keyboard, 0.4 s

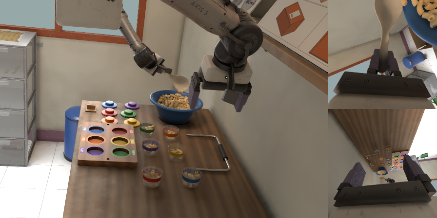R 153 302 796, -5 95 31, -99 0 -16, 94. L 53 562 1839, 46 45 76, -48 85 -21, 18. Base. Camera 775, 5 39 92, 99 -13 0

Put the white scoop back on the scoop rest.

L> a7 r9 s27 x18
